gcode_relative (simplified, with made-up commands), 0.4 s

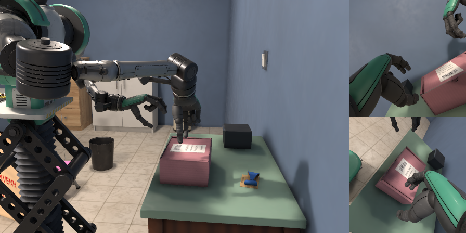R 463 -153 169, 3 -11 -99, 12 99 -11, 60, tips 15 9 125, 24 84 126, 6 85 125, -10 41 66, -21 39 60. L 378 98 157, 74 -13 -67, -66 9 -75, 60, tips 15 -9 124, 24 -84 125, 6 -84 125, -10 -40 66, -21 -39 59. Base. Camera 441 -1029 450, 0 97 -25, 100 0 1

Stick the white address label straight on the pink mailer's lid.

T1 G91 G1 X0.2 Y-2.2 Z1.1 A0.0 B0.0 C0.0 S60.5
